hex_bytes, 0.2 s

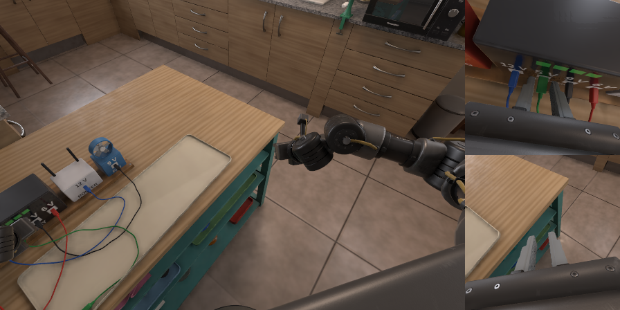R 169 569 510, -13 71 70, 98 0 18, 22. L -610 650 242, -50 77 39, 61 -1 79, 27. Camera 712, 0 77 64, 100 0 0

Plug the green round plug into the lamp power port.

77981677C85C7FF7A4CD780380579D800800800C1D
